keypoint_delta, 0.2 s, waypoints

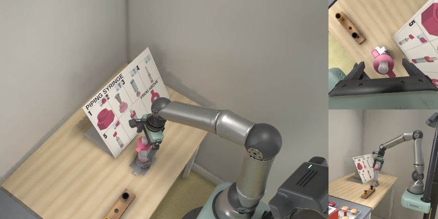R 16 1115 582, -23 97 -9, -37 0 93, 110. Camera 1300, 7 83 55, 100 -8 0

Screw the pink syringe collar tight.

R479497494566508527514507499
